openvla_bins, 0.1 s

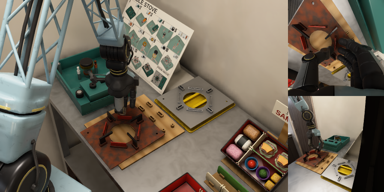R -76 39 1247, 4 69 73, 13 -72 68, 11, tips 0 -19 176, 30 16 178, 0 16 178, -30 17 178. Camera 969, 1 -74 -68

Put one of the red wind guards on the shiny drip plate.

129 133 133 130 129 127 19 128 128 128 128 128 128 128 128 128 128 128 128
